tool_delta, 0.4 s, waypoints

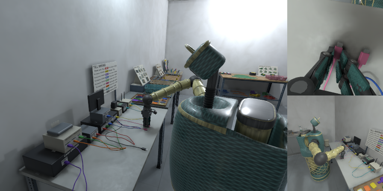R 42 656 1176, 0 100 0, -45 0 -89, 16. Base. Camera 1474, 1 31 95, 100 -2 0

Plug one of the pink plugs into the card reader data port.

R447472373500500553485 B500500500
